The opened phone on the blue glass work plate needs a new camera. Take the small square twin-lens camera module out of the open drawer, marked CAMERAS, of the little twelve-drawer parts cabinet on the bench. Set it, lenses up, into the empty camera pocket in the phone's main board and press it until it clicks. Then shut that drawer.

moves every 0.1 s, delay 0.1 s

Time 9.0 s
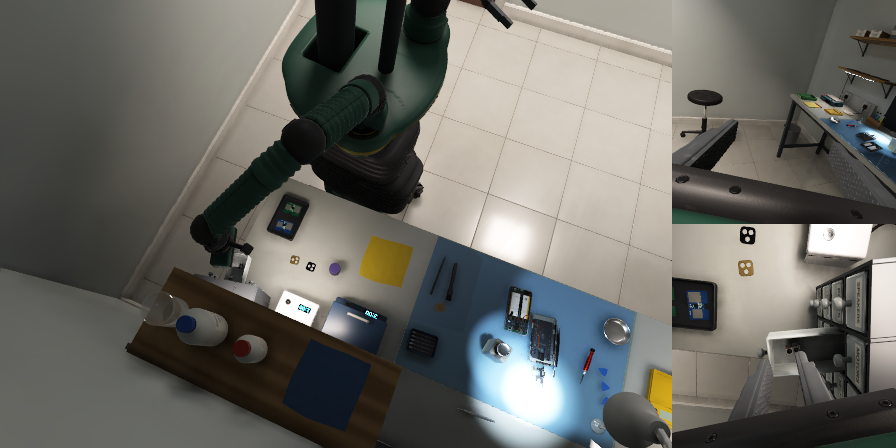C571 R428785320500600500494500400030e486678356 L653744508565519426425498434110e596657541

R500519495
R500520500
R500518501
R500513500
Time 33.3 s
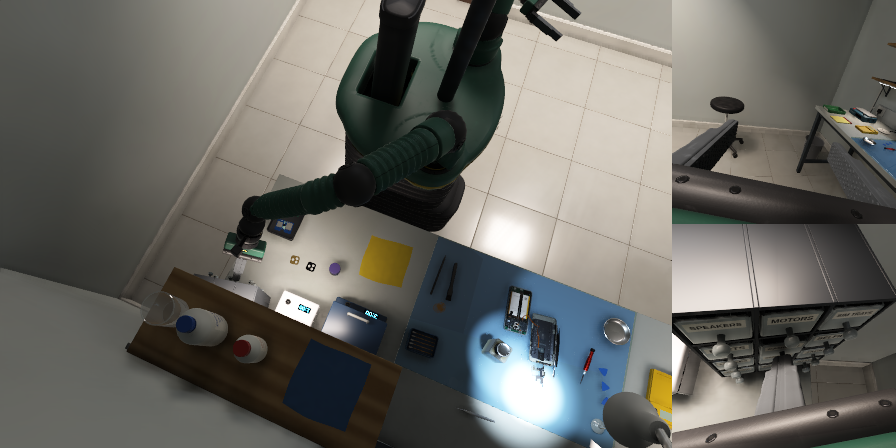C571 R427794307465579449406471519000e513695338 L688745497574519436435497424110e627657521

hold
R500504494
R500505494
R500504494
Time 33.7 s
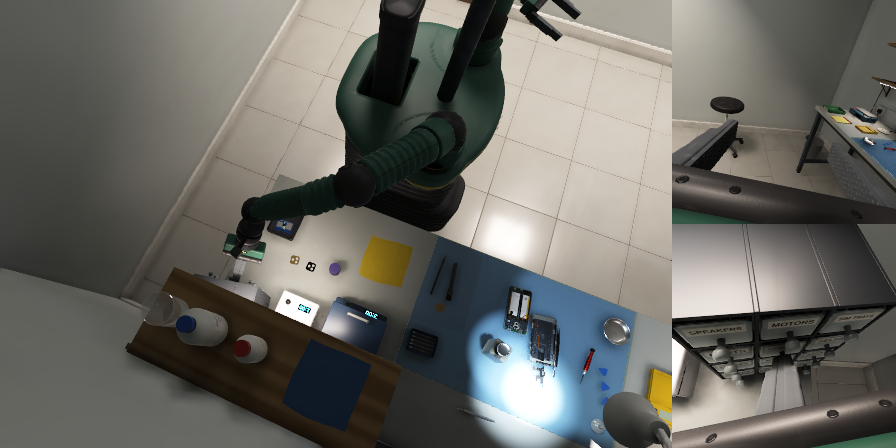C571 R426794306465579449406471519000e513695338 L688745497574519436435497424110e627657521

R500504494
hold
R500504494
hold
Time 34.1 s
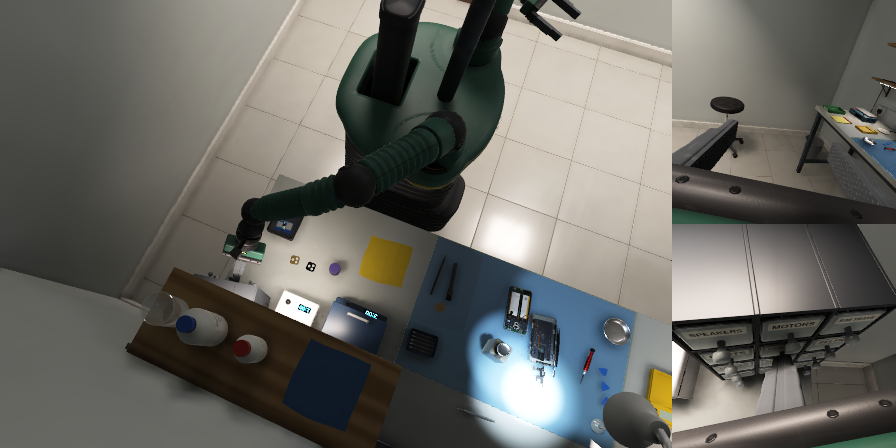C571 R426794306465579449406471519000e513695337 L688745498574519436435497424110e627657521

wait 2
R500501497500500499540
R501497500500500499540
R502488508500499500540
R504479517500499500537
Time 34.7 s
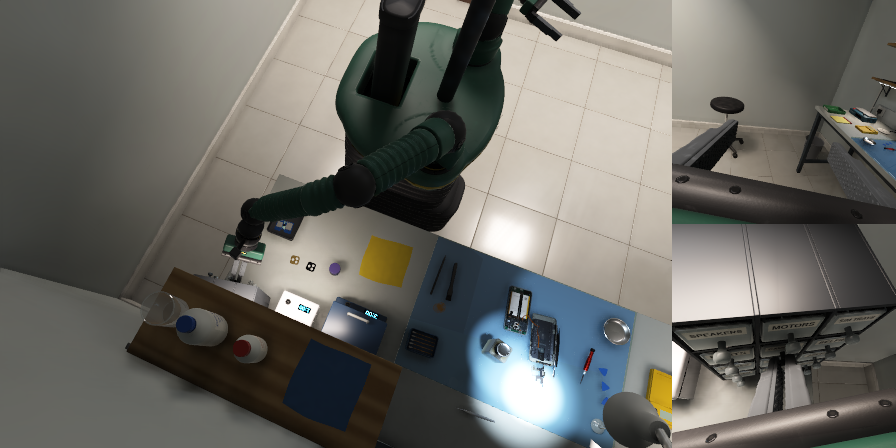C571 R426794306466579449406472519013e513695338 L687744497574519436435497424110e627657521

R506476529500500500500
R508475537
R508476539
R508479535
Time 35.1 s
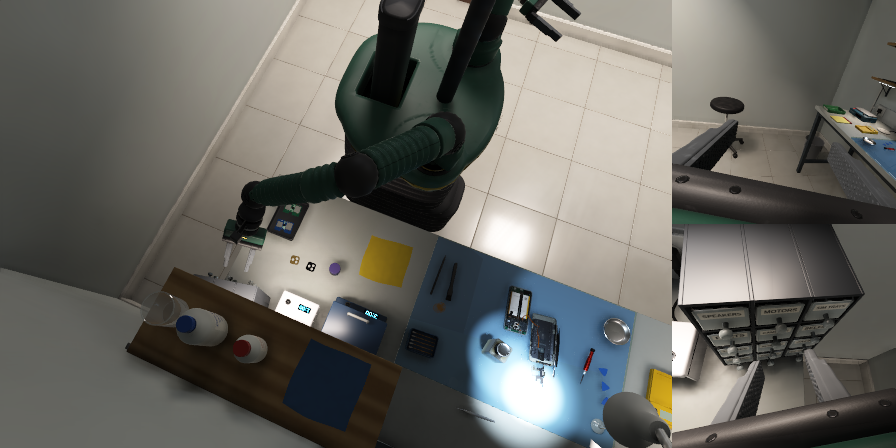C571 R428785317466579449406471519050e514686342 L687744497574519436435498424110e627657521

R506484527
R504489517
R503495508
hold
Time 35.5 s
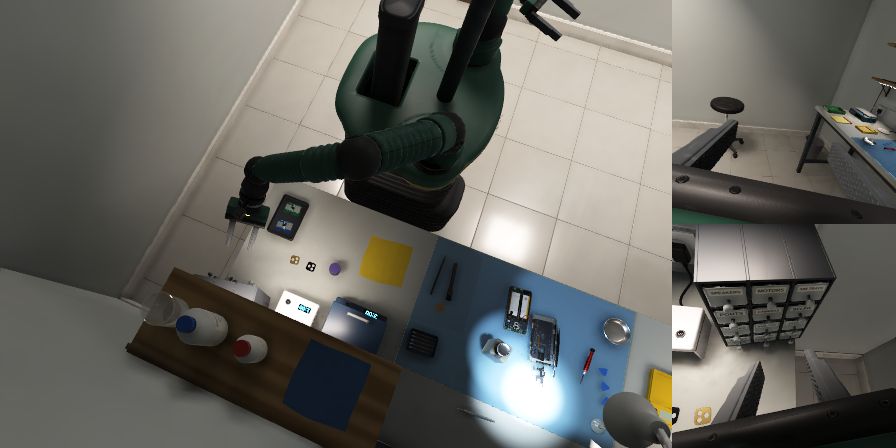C571 R431779328466579449406472519050e515679346 L687744497574519436435498424110e627657521

R500499500
hold
hold
hold
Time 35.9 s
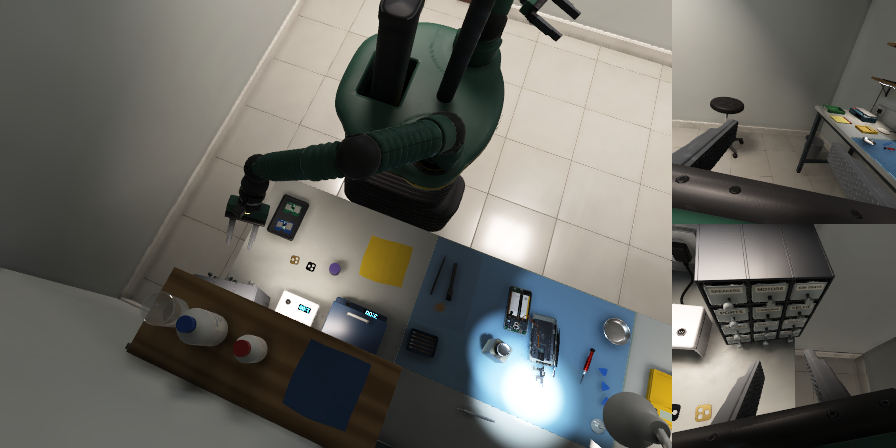C571 R431778329466579449406472519050e515679347 L687744497574519436435498424110e627657521

hold
hold
hold
hold
